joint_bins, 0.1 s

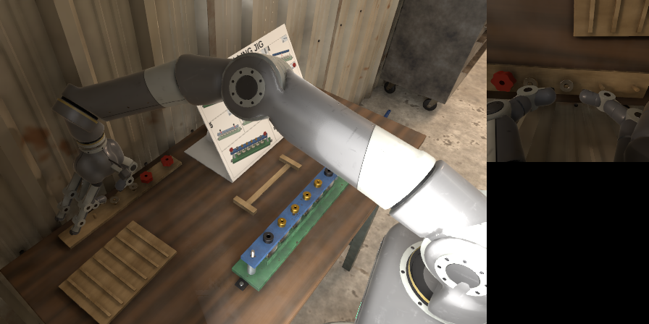R joints 13 71 33 51 -56 78 -86, 796 11 45, 0 0 -100, 19 98 0, 33, tips 0 -29 157, 30 124 157, 0 27 160, -30 124 157. Torso joints 814. Base. Camera 217 410 816, 32 -62 -72, -88 -47 2

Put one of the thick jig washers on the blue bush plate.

128 128 128 128 128 128 128 55 128 128 128 128 128 128 128 128 128 128 128 128 128 128 128 128
